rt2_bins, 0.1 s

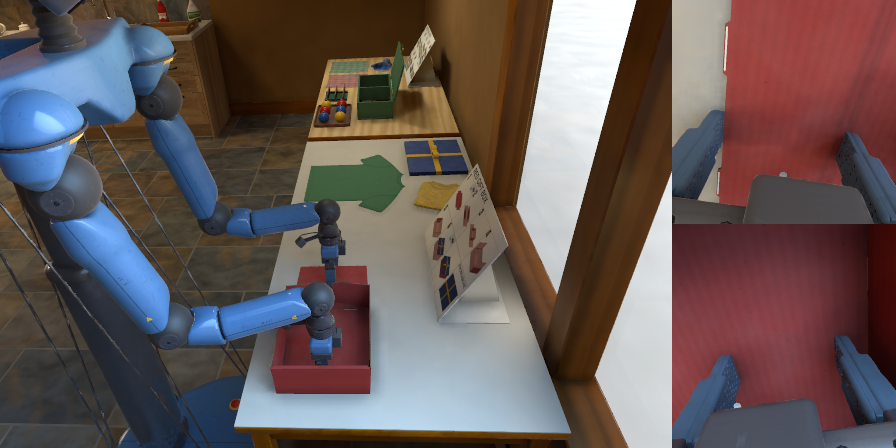R 464 -101 15, 0 0 -100, 0 -100 0, 80. L 461 251 14, 0 -3 -100, 1 -100 3, 94. Base. Camera 592 -882 974, -8 82 -56, 100 5 -6

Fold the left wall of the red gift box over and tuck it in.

0 128 128 128 128 128 128 38 128 128 129 128 128 128 0 128 128 128
